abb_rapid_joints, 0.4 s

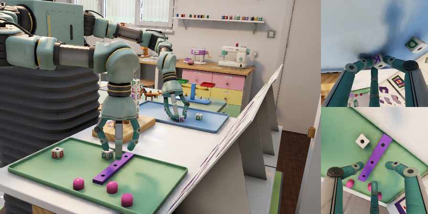R joints 80 43 -85 75 116 -105 62, 579 -336 67, 0 0 -100, 100 5 0, 58, tips 0 -37 146, 32 19 147, -32 19 146. L joints 77 42 -96 102 77 -58 -45, 568 133 28, 39 -32 -87, 63 77 0, 23, tips 0 33 147, 11 -7 148, -12 -7 147. Torso joints 346. Base. Camera 959 -946 395, -38 88 -28, 91 41 5
T_ROB_R: MoveAbsJ [80.3,43.1,-84.7,74.5,116.3,-105.5,61.8], vmax, fine, tool0;
T_ROB_R: g_MoveTo 58.3;
T_ROB_R: Set_thumb [0.0,-37.0,146.4];
T_ROB_R: Set_index [32.3,18.7,147.0];
T_ROB_R: Set_middle [-32.0,18.8,146.3];
T_ROB_L: MoveAbsJ [76.5,42.4,-96.5,102.3,77.4,-57.9,-45.0], vmax, fine, tool0;
T_ROB_L: g_MoveTo 23.5;
T_ROB_L: Set_thumb [0.0,32.7,147.1];
T_ROB_L: Set_index [11.1,-6.9,147.8];
T_ROB_L: Set_middle [-11.5,-6.9,147.5];
Set_torso [345.7];
Set_base [0.0,0.0,0.0];

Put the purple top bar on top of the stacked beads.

T_ROB_R: g_MoveTo 58.4;
T_ROB_R: Set_thumb [0.0,-36.9,147.2];
T_ROB_R: Set_index [31.9,18.7,147.0];
T_ROB_R: Set_middle [-31.5,18.7,147.0];
T_ROB_L: g_MoveTo 4.4;
T_ROB_L: Set_thumb [0.0,22.9,145.9];
T_ROB_L: Set_index [5.6,-0.7,144.6];
T_ROB_L: Set_middle [-5.3,-1.9,144.9];
Set_base [0.1,0.0,0.0];
